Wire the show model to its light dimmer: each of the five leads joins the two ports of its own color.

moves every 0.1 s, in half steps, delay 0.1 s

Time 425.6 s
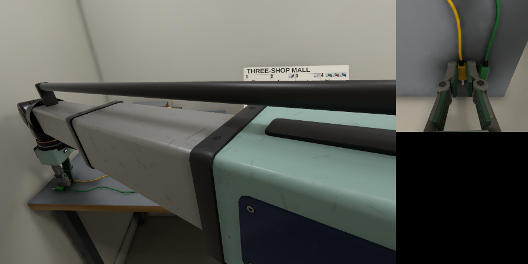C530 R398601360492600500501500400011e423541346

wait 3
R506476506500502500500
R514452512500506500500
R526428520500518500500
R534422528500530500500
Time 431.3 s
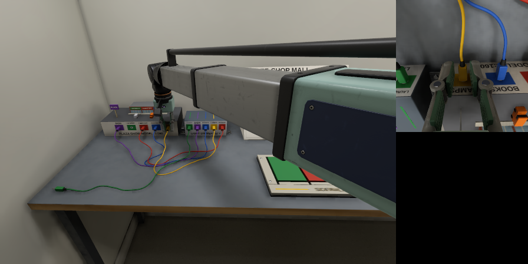C530 R469591424500600508400500505022e482532398

R488456476500494500500
R472446456500484500500
R452452436500470500500
R435468426500460500500
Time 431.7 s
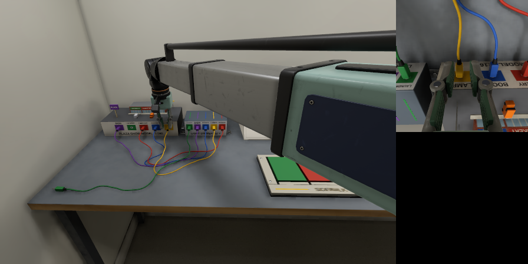C530 R467585421500600508400500501022e480527395

R425484423500454500500
R423494425500452500500
R421498425500452500500
R421500425500452500500
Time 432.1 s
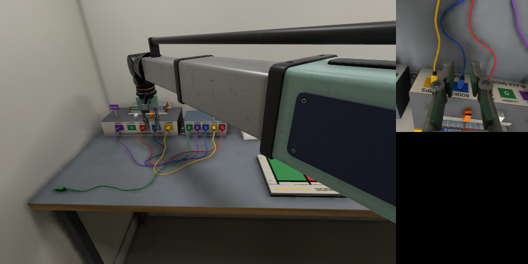C530 R456581409498600508403500477022e471523384

R423500425500452500500
R421500425500450500500
R423500427500450500500
R421500425500452500500
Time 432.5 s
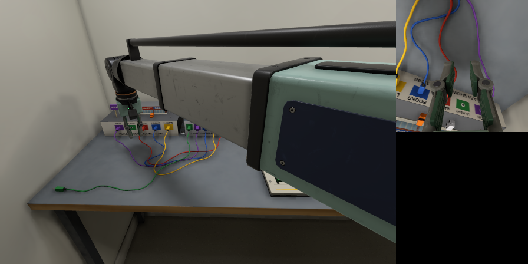C530 R443581396496600507413500451022e461523373

R421500425500452500500
R421500425500452500500
R423500425498452500500
R423500425498452502500
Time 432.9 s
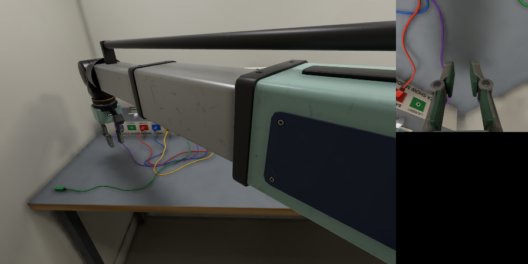C530 R430581384495600506430501428022e450523363

R423500425498452502500
R421500425500450502500
R421500425500450500500
R423504425500452500500
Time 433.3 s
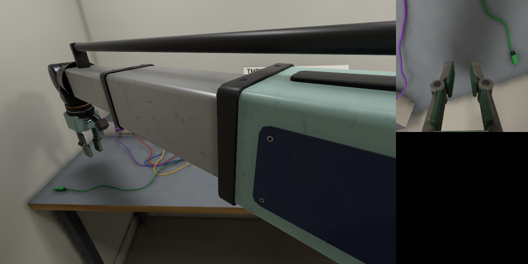C530 R417581371493600504453500412022e440523353

R423510427500452500500
R430524433500456500500
R440538440500460500500
R454546454500472500500
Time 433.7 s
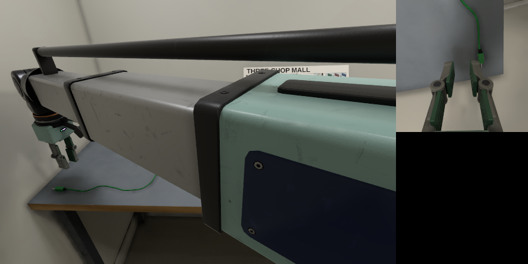C530 R404583359492600502479500402022e428525343

R470546468500482500500
R482532482
hold
hold
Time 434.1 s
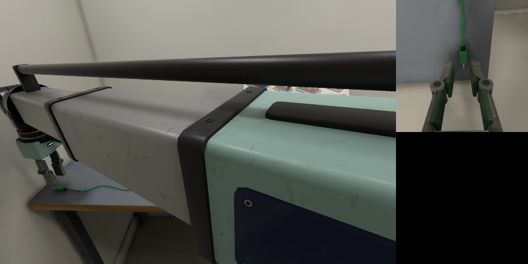C530 R398590353493600501492500400022e423531338

R500502500
hold
hold
hold
R502520500500502500500
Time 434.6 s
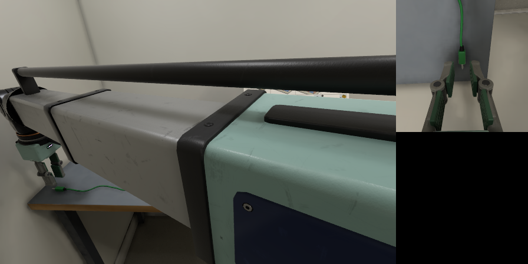C530 R397591353492600501493500400022e422532338

R502542500500504500500
R502554500
R500552500
R500536500
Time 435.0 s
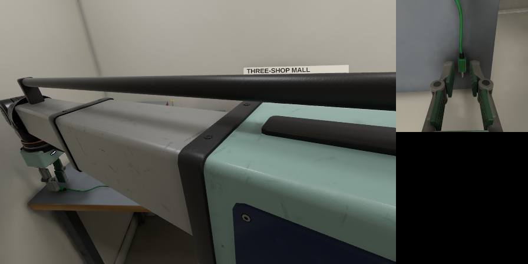C530 R398597353492600501491500400022e422536338

R500520500
hold
R500502500
R500500500500500500478
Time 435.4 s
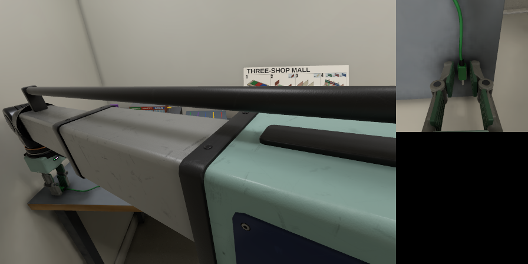C530 R397600353492600501491500400022e422540338

hold
R500500500
hold
hold
hold
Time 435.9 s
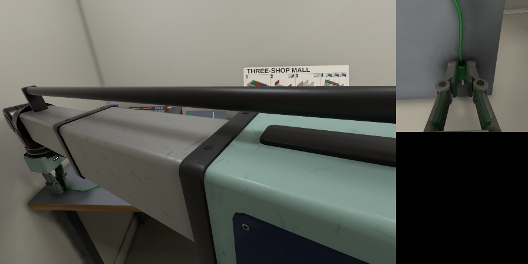C530 R397601353492600501491500400011e422540338

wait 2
R502478508500502500500
R506454516500508500500
R512432526500520500500
R516426534500532500500
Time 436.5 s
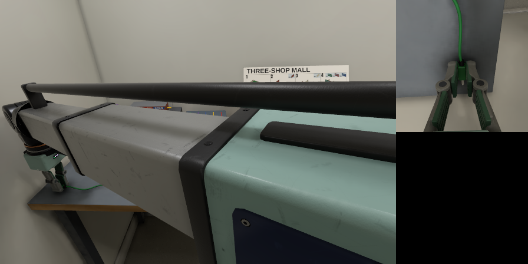C530 R398598354492600501490500401011e423538339

R520432544500542500500
R524444554500546500500
R526460564500548500500
R531476570500548500500
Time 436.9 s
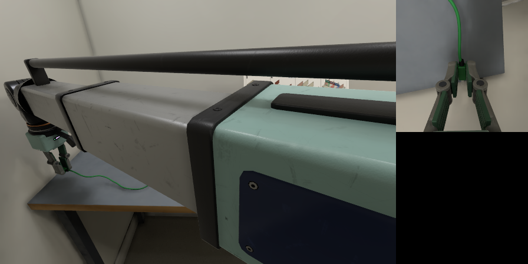C530 R401586360493600503469500405011e425528344

R533488574500548500500
R535494576500548500500
R535498578500548500500
R535500576500548500500
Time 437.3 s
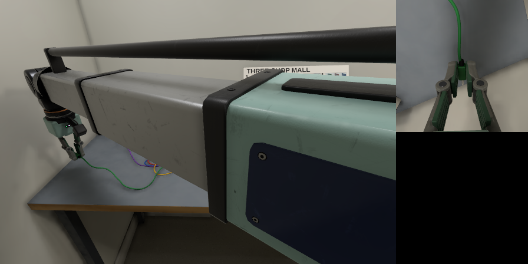C530 R406583372494600504444500417011e429525354

R535500576500548500500
R535500576500548500500
R535500576502548500500
R535500576502548500500
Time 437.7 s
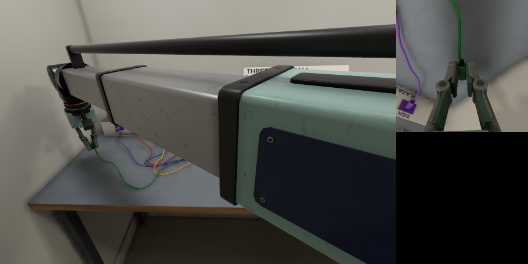C530 R412583385495600506423500436011e433525365

R535500576502546500500
R535500576500546500500
R535500576500548500500
R535500576500548500500
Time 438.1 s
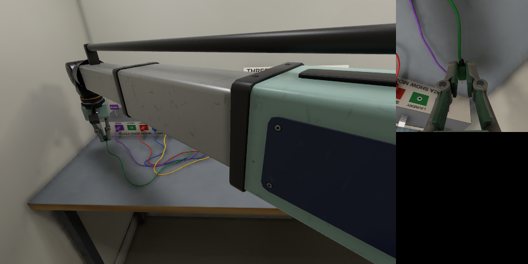C530 R418583398497600508409500459011e437525375

R535502576500548500500
R535506576500546500500
R531516574500544500500
R526526566500538500500
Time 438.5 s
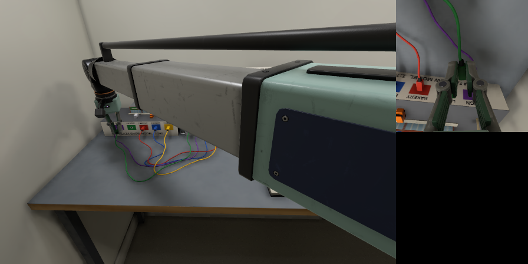C530 R424583410499600508401500486011e441525387

R518536552500528500500
R512540536
R506530520
hold
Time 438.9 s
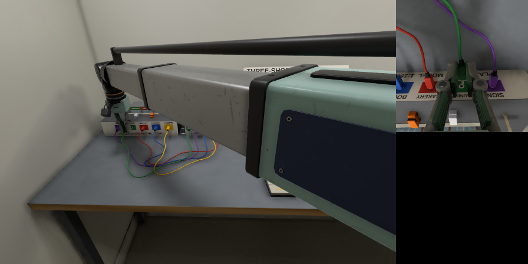C530 R427588420500600508400500504011e443530396

hold
hold
R500502504
R500502510
